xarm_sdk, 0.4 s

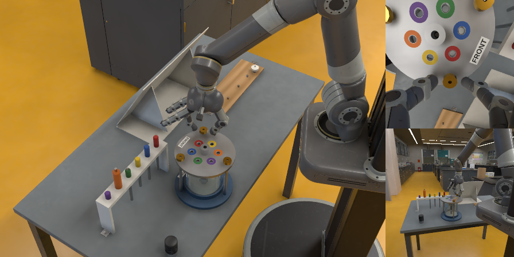R 479 49 207, 3 0 -100, 100 -7 3, 41, tips 0 -33 176, 30 125 156, 0 31 178, -30 126 155. Base. Camera 291 1197 1431, 13 -67 -73, -98 -19 0
arm.set_servo_cartesian([479.4, 48.9, 207.1, 178.5, 0.1, 86.0])
arm.set_gripper_position(226)
arm.move_thumb(0.0, -33.1, 175.8)
arm.move_index(30.3, 125.3, 156.5)
arm.move_middle(0.0, 30.8, 178.3)
arm.move_ring(-30.3, 126.1, 155.4)
base.move(0.0, 0.0, 0.0)

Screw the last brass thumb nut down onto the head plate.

arm.set_servo_cartesian([480.3, 48.8, 206.8, 178.9, 0.2, 130.5])
arm.set_gripper_position(225)
arm.move_thumb(0.0, -33.0, 175.9)
arm.move_index(30.3, 127.1, 154.6)
arm.move_middle(0.0, 31.1, 177.8)
arm.move_ring(-30.3, 126.1, 155.3)
